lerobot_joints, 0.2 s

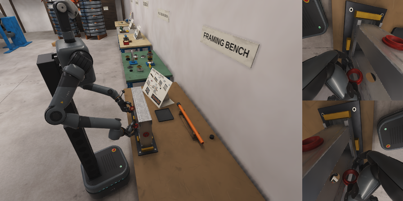R joints -47 28 -2 110 97 -32 96, 300 -285 155, 86 50 5, -1 12 -99, 23, tips 17 19 108, 26 73 109, 6 44 67, -13 42 60. L joints -18 14 -44 100 41 -32 133, 360 -79 155, 46 -89 5, 7 9 99, 24, tips 17 -19 108, 26 -73 109, 6 -45 66, -13 -42 60. Torso joints 879. Base. Camera 19 -1107 984, 38 73 -57, 88 -48 -3
{"right_j1.pos": -47.0, "right_j2.pos": 27.8, "right_j3.pos": -2.4, "right_j4.pos": 109.7, "right_j5.pos": 96.8, "right_j6.pos": -32.0, "right_j7.pos": 96.4, "right_grip.pos": 24, "right_thumb_x.pos": 17.1, "right_thumb_y.pos": 19.0, "right_thumb_z.pos": 107.9, "right_index_x.pos": 26.3, "right_index_y.pos": 72.8, "right_index_z.pos": 109.1, "right_middle_x.pos": 5.6, "right_middle_y.pos": 43.9, "right_middle_z.pos": 67.0, "right_ring_x.pos": -13.4, "right_ring_y.pos": 41.7, "right_ring_z.pos": 59.6, "left_j1.pos": -18.2, "left_j2.pos": 13.7, "left_j3.pos": -44.3, "left_j4.pos": 100.1, "left_j5.pos": 40.8, "left_j6.pos": -32.1, "left_j7.pos": 133.5, "left_grip.pos": 24, "left_thumb_x.pos": 17.2, "left_thumb_y.pos": -18.9, "left_thumb_z.pos": 107.7, "left_index_x.pos": 26.4, "left_index_y.pos": -73.1, "left_index_z.pos": 109.4, "left_middle_x.pos": 5.6, "left_middle_y.pos": -44.6, "left_middle_z.pos": 66.5, "left_ring_x.pos": -13.4, "left_ring_y.pos": -41.6, "left_ring_z.pos": 59.6, "t1.pos": 879.2, "forward.pos": 0.0, "left.pos": 0.0, "turn_left.pos": 0.0}

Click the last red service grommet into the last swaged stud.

{"right_j1.pos": -47.1, "right_j2.pos": 27.8, "right_j3.pos": -2.4, "right_j4.pos": 109.8, "right_j5.pos": 96.8, "right_j6.pos": -32.1, "right_j7.pos": 96.3, "right_grip.pos": 8, "right_thumb_x.pos": 17.7, "right_thumb_y.pos": 22.1, "right_thumb_z.pos": 106.9, "right_index_x.pos": 26.3, "right_index_y.pos": 68.7, "right_index_z.pos": 107.4, "right_middle_x.pos": 5.6, "right_middle_y.pos": 43.9, "right_middle_z.pos": 67.1, "right_ring_x.pos": -13.5, "right_ring_y.pos": 41.6, "right_ring_z.pos": 59.7, "left_j1.pos": -18.2, "left_j2.pos": 13.7, "left_j3.pos": -44.3, "left_j4.pos": 100.1, "left_j5.pos": 40.8, "left_j6.pos": -32.0, "left_j7.pos": 133.4, "left_grip.pos": 9, "left_thumb_x.pos": 18.1, "left_thumb_y.pos": -22.4, "left_thumb_z.pos": 106.7, "left_index_x.pos": 25.3, "left_index_y.pos": -68.5, "left_index_z.pos": 107.8, "left_middle_x.pos": 5.6, "left_middle_y.pos": -44.6, "left_middle_z.pos": 66.4, "left_ring_x.pos": -13.5, "left_ring_y.pos": -41.5, "left_ring_z.pos": 59.7, "t1.pos": 879.2, "forward.pos": 0.1, "left.pos": 0.0, "turn_left.pos": 0.0}
